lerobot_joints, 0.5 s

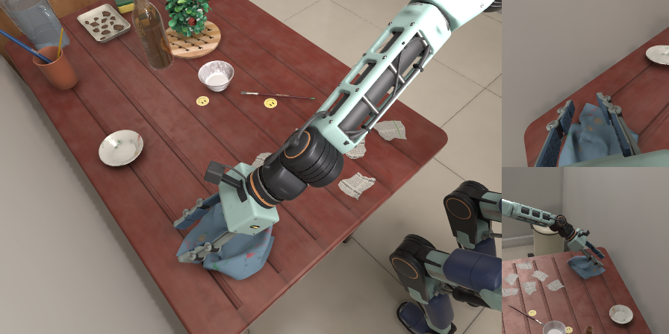R joints -14 70 60 90 -122 27 -110, 463 624 69, 33 68 -65, 90 -43 1, 53. Torso joints 251. Camera 221 645 636, 43 -31 -85, -64 -77 -4
{"j1.pos": -14.4, "j2.pos": 70.4, "j3.pos": 60.5, "j4.pos": 89.6, "j5.pos": -121.8, "j6.pos": 27.3, "j7.pos": -109.6, "grip.pos": 38, "t1.pos": 251.0}

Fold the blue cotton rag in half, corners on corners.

{"j1.pos": -17.9, "j2.pos": 75.3, "j3.pos": 57.9, "j4.pos": 83.5, "j5.pos": -123.2, "j6.pos": 25.3, "j7.pos": -110.6, "grip.pos": 22, "t1.pos": 250.7}
